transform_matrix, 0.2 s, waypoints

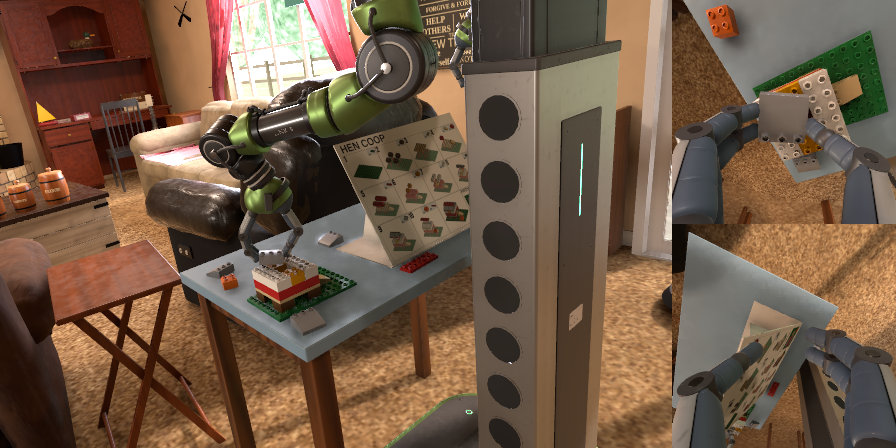R 300 -419 342, 0 0 -100, -86 -50 0, 42, tips 0 -30 145, 12 30 146, -12 29 147. L 290 286 106, 12 7 -99, -53 -84 -12, 41, tips 0 28 144, 12 -30 146, -12 -30 146. Base. Camera -513 735 462, 75 -58 -33, -64 -76 -13
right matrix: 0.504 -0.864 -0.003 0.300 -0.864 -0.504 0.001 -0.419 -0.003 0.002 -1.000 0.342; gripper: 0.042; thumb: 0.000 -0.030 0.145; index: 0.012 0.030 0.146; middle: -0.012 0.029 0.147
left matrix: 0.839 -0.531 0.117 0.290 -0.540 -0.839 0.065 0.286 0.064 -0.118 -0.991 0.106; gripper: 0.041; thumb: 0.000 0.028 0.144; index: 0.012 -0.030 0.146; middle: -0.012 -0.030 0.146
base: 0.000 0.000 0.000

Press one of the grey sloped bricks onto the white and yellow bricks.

right gripper: 0.043; index: 0.012 0.029 0.147
left matrix: 0.930 -0.360 0.069 0.291 -0.363 -0.931 0.039 0.292 0.051 -0.061 -0.997 0.105; gripper: 0.026; thumb: 0.000 -0.001 0.133; index: 0.012 -0.002 0.137; middle: -0.012 -0.001 0.136
